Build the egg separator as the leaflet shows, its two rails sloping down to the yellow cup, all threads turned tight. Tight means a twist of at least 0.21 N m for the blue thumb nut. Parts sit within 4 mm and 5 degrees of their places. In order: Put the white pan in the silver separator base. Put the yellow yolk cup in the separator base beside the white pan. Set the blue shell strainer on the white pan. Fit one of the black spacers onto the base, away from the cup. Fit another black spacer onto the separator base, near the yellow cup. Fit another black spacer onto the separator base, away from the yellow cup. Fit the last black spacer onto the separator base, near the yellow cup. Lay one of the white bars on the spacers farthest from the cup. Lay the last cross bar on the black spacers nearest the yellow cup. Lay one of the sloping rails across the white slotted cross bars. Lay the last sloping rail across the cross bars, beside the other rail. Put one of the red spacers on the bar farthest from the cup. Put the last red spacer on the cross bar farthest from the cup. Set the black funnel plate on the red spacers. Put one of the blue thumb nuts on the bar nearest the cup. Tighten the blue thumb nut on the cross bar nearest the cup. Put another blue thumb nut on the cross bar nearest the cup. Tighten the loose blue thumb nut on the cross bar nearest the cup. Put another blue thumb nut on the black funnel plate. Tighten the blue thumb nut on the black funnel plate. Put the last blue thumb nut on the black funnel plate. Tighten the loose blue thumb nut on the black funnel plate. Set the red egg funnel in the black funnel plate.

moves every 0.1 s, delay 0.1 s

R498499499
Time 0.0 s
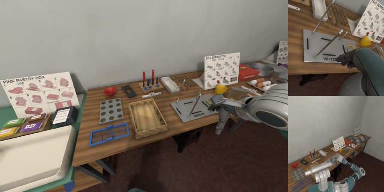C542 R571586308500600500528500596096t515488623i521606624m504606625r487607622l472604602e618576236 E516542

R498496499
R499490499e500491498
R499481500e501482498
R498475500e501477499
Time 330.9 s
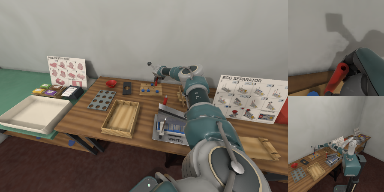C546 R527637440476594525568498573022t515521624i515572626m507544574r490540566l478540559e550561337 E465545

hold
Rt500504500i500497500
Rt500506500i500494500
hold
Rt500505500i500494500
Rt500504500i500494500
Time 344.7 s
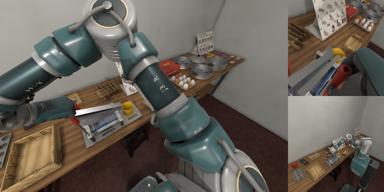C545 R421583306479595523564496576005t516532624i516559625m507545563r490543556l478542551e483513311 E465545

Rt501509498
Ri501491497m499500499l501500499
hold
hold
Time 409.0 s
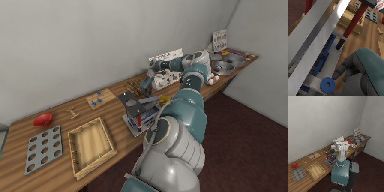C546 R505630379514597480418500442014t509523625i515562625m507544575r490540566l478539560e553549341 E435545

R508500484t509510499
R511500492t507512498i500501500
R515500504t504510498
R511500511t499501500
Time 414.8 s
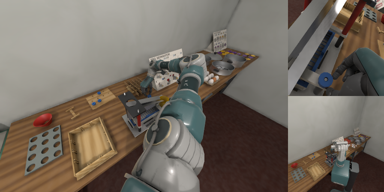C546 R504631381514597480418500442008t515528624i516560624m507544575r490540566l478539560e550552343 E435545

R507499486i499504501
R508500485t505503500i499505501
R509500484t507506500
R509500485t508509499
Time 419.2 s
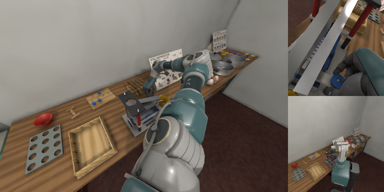C545 R510630380514597479419499442013t516529624i515572627m507544575r490540566l478539560e553549342 E435545

Ri500488498
Ri500487497
Ri500485497
R499500502t500493500i500492497
R498500501i500492497
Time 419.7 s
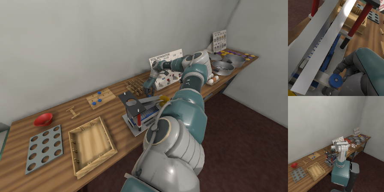C545 R510631380514597479419499442014t515529624i515572626m507544575r490540566l478539560e552550343 E435545

R496499500
R495498499
R495498499501497500500
R497498499500489500500
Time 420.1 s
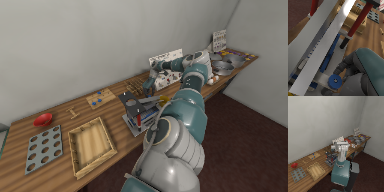C545 R509631380514597479419500442019t515522624i515570625m507544575r490540566l478539560e553549342 E435545

R498498499500487500500i499496499
hold
Ri500497499
Ri500498500
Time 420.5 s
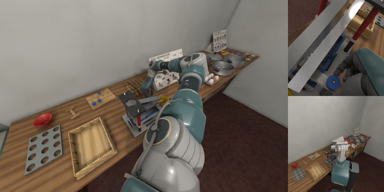C546 R508630379517597481427499432019t515522624i515568624m507543575r490540566l478539560e551551343 E435545

Ri500499500
Rt500503500i500501501
R500500499t500509500i500502501
R500501498501499500500t500512500i500502500
Rt501509498i502489498m500500499r500500499l500500499
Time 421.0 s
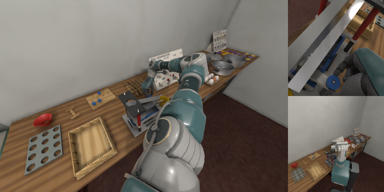C546 R508630379517597481427500432016t515525624i515570625m507543575r490540566l478539560e551552343 E435545

Rt502521492i504474492m500500497r500500497l501500497
Rt504533484i506463484
Rt505538482i506462482m500500497r500500497l501501497
Rt505538481i506463482m500500497r500500497l501500497
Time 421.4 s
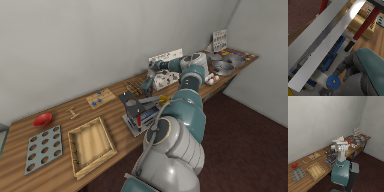C546 R508631379517597482427500431010t514530624i516566625m507544572r490540564l479539558e551551343 E435545

Rt506538482m500500497r500500497l500500498
Rm500500497r500500497l500500498
Rm500500497r500500497l500500498
hold
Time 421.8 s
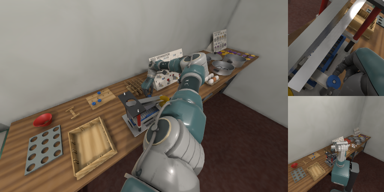C546 R508631379517597482427500431010t514530624i516566625m507544568r490540560l479539555e551551343 E435545

R500499499500504500500m500500497r500501498l500501498
R501499499500512500500
R501499499500518500500
R501499500500520501500t507538481m500501498r499501499l500501499
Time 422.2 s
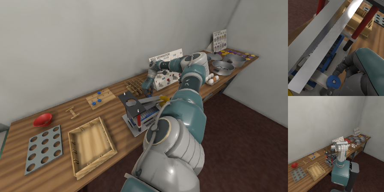C546 R508631379516597481423500436010t514530624i516566625m507544565r490541558l479540552e552550342 E435545

R501499500500520501500
R501499500500520500500
R501499500500520500500t509537481i506462481r500501499
R501499500501520500500
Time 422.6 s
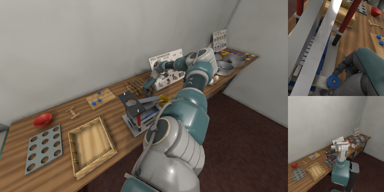C546 R508631379510597477409500460010t513531623i517567625m507545563r490542557l478541551e555546340 E435545

R501499500501516500500
R500499500500509500500
hold
hold
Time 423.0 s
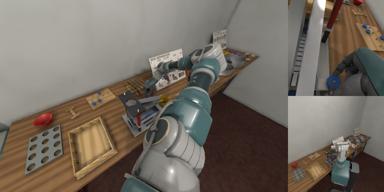C545 R508631379505597476402500479010t513531623i516567625m507545563r490542556l478541551e558542337 E435545

R500499501501508500500e505501497
R501499500501516500500
R501499500501520500500t509537482
R501499500500520500500
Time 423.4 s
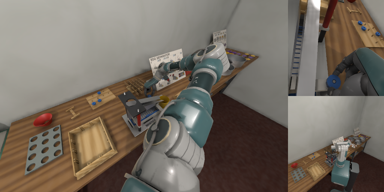C545 R508631379503597475401500490010t513531623i516567625m507545563r490542556l478541551e561541336 E435545

R501499501500520500500
R502499501500521500500t511537482
R502499501501521500500
R502499501501520500500
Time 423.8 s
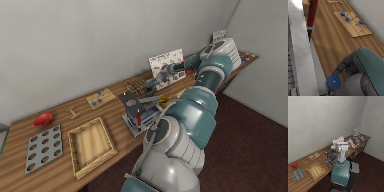C545 R508631379496597475401500517010t512531623i517567625m507545563r490542556l478541551e564536332 E435545

R502499501501513500500
Rt514537482
R501499501500502500500
hold
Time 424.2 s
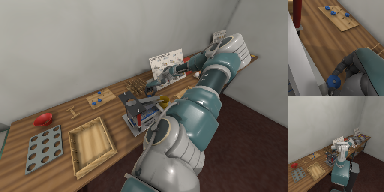C545 R508631379491597476406500534010t512531623i517567625m507545563r490542556l478541551e566533330 E435545

hold
R500499499500500500500
Rt515537482
hold
hold
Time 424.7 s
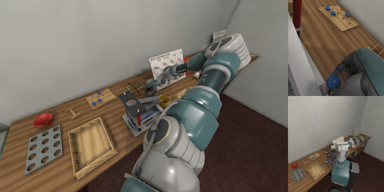C546 R508631379491596475406500534010t512531623i517567625m507545563r490542556l478541551e566533329 E435545

R500499499500500500500
hold
hold
hold
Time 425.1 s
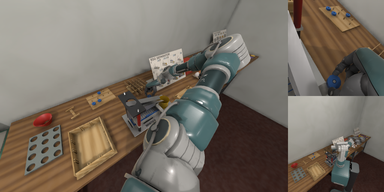C546 R508631379492596475405500533010t512531623i517567625m507545563r490542556l478541551e566533329 E435545

R500499499500500500500t516537481i506462481
hold
hold
hold
Rt514530487i505468486
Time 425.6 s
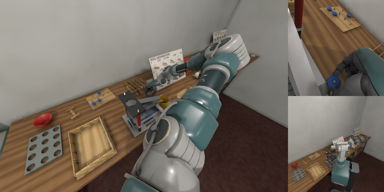C546 R508631379492596475405500531010t513530623i516567625m507545563r490542556l478541551e565533330 E435545

Rt506512497i501487497
Rt500499500i501500500
Ri501501500
Rt501499500i500502500
Rt501498500i499502500
Rt501494500i499504500m500500501r500500501l500500501
